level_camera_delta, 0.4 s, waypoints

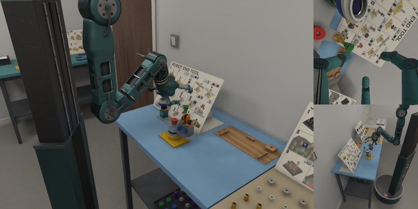R 106 439 1022, 61 53 59, 42 -85 32, 73, tips 0 -45 152, 39 23 153, -39 22 153. Base. Camera 1529, -1 44 90, 100 2 0

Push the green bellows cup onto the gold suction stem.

done
